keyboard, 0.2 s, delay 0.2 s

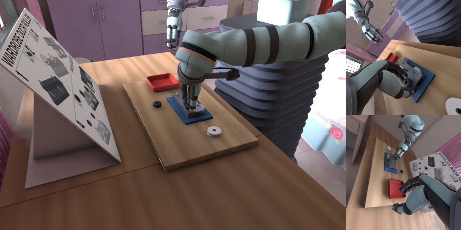R 6 262 824, 0 100 0, -32 0 -95, 33, tips 12 16 104, 20 62 105, 6 62 105. L 44 333 548, -1 100 0, 17 1 -99, 30, tips 13 -18 105, 20 -60 105, 5 -61 105. Base. Camera 392, 0 55 83, 100 0 0

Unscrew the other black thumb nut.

L> d1 w1 x8 thumb 0 -7 0 index 0 4 1 middle 0 5 0
